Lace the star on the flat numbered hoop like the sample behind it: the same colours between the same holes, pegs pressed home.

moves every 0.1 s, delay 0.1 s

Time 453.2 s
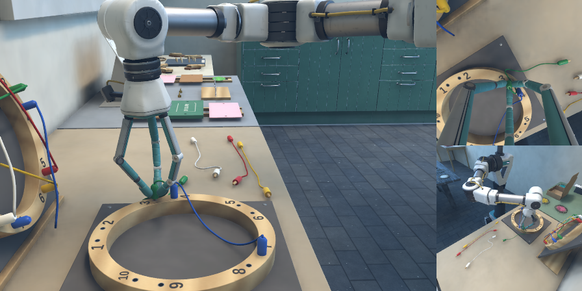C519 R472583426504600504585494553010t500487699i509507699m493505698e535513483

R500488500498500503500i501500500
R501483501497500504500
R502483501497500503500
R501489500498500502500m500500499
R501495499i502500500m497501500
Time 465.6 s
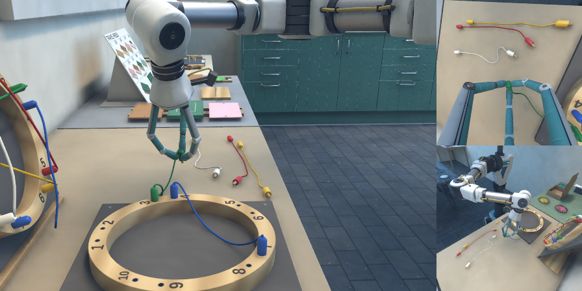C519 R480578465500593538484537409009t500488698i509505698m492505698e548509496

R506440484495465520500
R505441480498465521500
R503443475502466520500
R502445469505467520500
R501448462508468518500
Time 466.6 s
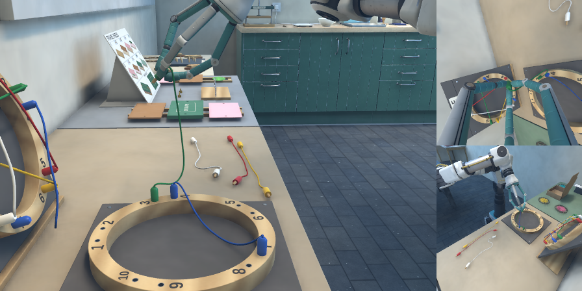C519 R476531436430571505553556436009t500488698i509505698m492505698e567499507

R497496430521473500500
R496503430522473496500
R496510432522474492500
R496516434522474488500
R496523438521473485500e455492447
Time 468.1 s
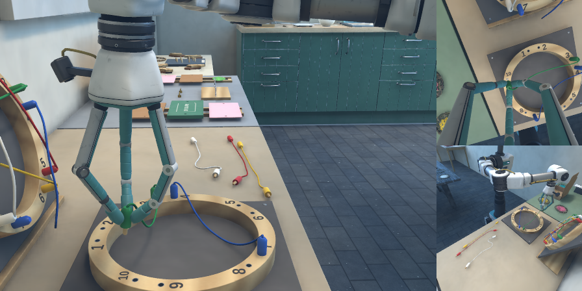C519 R472569369498600504567498574009t500488698i509505698m492505698e514503443

R504519497
R504512498500498499500
hold
R502502499
hold
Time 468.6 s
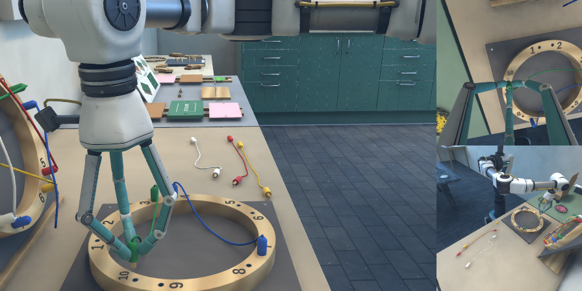C519 R474576368505600505561493579009t500488698i509505698m492505698e513506442

hold
hold
hold
hold
hold
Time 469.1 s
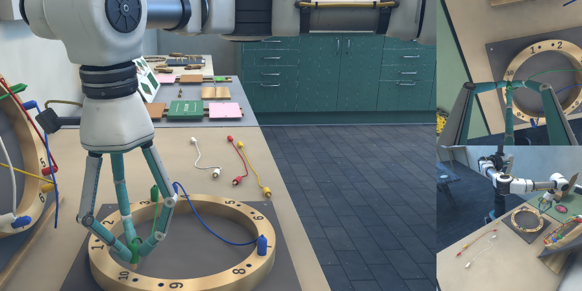C519 R474577368504600505562493578009t500488698i509505698m492505698e513506442

hold
hold
hold
Ri483490492m517491492
hold
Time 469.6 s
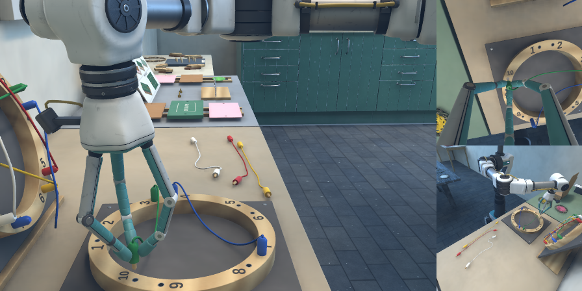C519 R474577368504600505562493578009t500488698i509505698m492505698e513506442

hold
R501502499501500500500
R501505498
R501508498502500500500
R501508499
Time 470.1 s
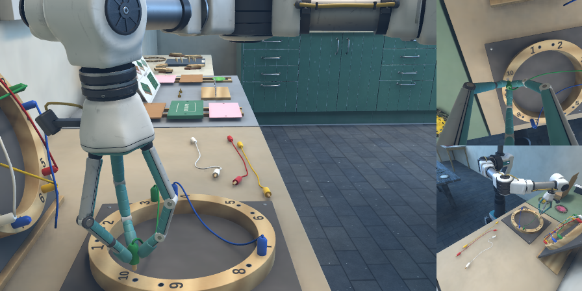C519 R474578368505600506562493578008t500488698i509505698m492505698e513507442

R501506499
R501504499
R501504499
R501505499
R501506500
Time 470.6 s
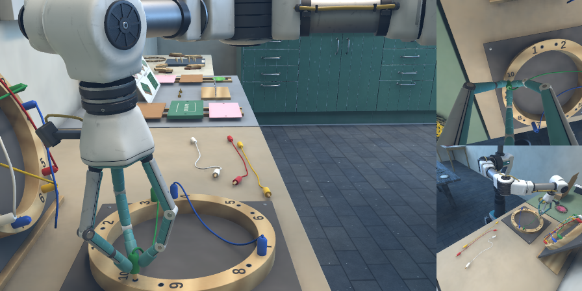C519 R474581368505600507562492578008t500488698i509505698m492505698e513508441

R501506500
hold
R501503500
hold
hold
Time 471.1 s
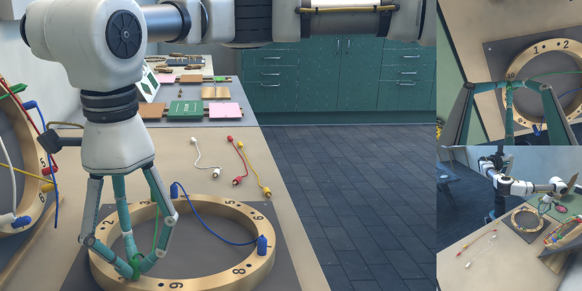C519 R474583368505600507562492578008t500488698i509505698m492505698e513509441

R500500499t500506499i491495497m508495497
R500498498t500500501i500500501m500500501
R500493499498500501500t500499500i501500500m499500500
R501488499496500502500
R502484500495500504500
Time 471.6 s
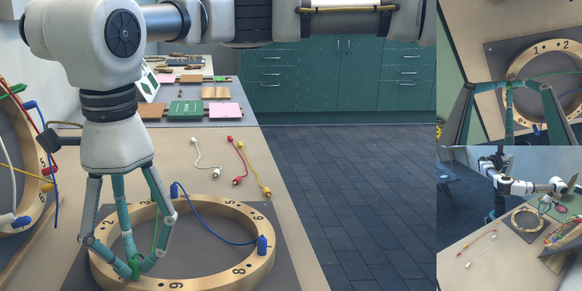C519 R473582368504600507562492578012t500486699i510506699m491506699e513509441

R502484500495500504500
R502489500i500501500m500501500
R501495500498500501500t500500501i502501501m497502501
R501498499t500499501i502502501
Rt500500501i500500501m500499501
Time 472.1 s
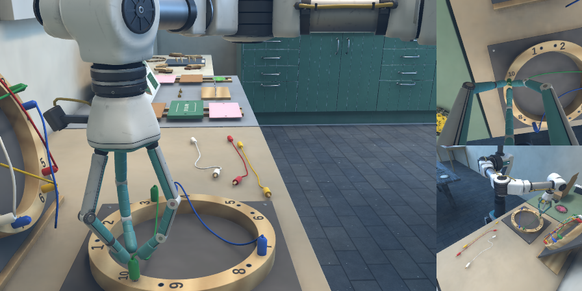C519 R473577368500600500562500579012t500487698i511506699m490506698e514507446

Rt500504501i497498501m503498501
Rt500504500
Rt500505500i495497500m504497500
Rt500506500i495497500m505497500
Ri495497500m505497500
